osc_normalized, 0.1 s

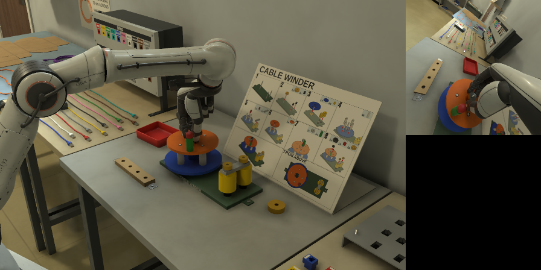R 627 -219 115, 0 0 -100, 59 81 0, 18, tips 22 46 176, 34 85 178, 8 86 177, -14 57 90, -30 56 81. Base. Camera -357 -873 700, 76 48 -45, 52 -85 -2

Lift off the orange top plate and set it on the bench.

[-0.001, 0.000, 0.010, 0.000, 0.000, 0.000, 0.95, 0.000, 0.000, 0.000, -0.005, -0.010, 0.004, 0.000, 0.000, 0.000, 0.000, 0.003, -0.008, 0.000, 0.000, 0.000, 0.000, 0.000, 0.000]
